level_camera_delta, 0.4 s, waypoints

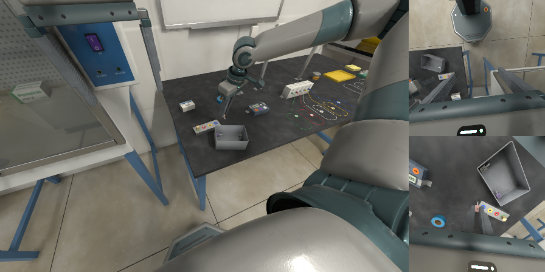R 88 398 494, -13 98 13, -69 0 -72, 13. L -169 159 270, 0 100 0, -90 0 -43, 128. Camera 480, 0 75 66, 100 0 0

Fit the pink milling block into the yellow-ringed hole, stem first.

R476499489522468531487 L500500500500500500500
